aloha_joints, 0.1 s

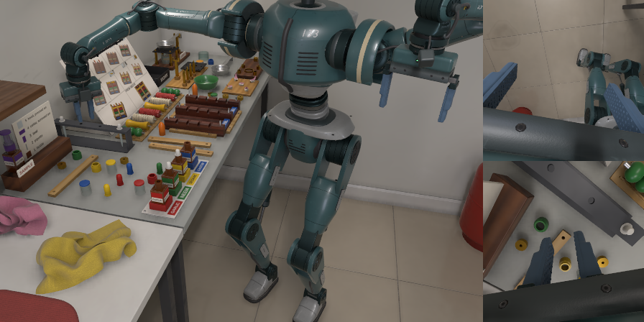R joints 103 73 -114 78 -90 82 -64, 447 -540 140, -4 -11 -99, -94 35 0, 27. L joints 16 119 5 114 125 -98 24, 305 396 373, 0 0 -100, 0 -100 0, 110. Torso joints 405. Base. Camera 1174 567 753, -70 -48 -53, -57 82 1
[0.285, 2.070, 0.087, 1.995, 2.175, -1.703, 0.415, 1.00, 1.802, 1.268, -1.990, 1.369, -1.572, 1.440, -1.123, 0.24, 0.405, 0.000, 0.000, 0.000]

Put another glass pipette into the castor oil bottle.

[0.283, 2.070, 0.087, 1.995, 2.175, -1.702, 0.415, 1.00, 1.769, 1.255, -1.977, 1.181, -1.571, 1.435, -1.243, 0.24, 0.405, 0.000, 0.000, 0.000]
